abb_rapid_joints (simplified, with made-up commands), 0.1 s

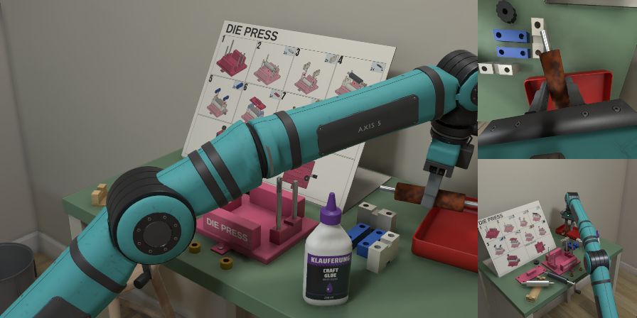R joints 47 42 36 7 106 44, 725 -669 81, 3 14 -99, 100 2 3, 33. Camera -274 -767 578, 82 40 -41, 43 -90 -1
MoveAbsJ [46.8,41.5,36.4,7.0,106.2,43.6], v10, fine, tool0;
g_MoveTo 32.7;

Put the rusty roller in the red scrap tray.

MoveAbsJ [47.6,40.7,38.3,8.5,100.4,75.2], v80, fine, tool0;
g_MoveTo 24.6;
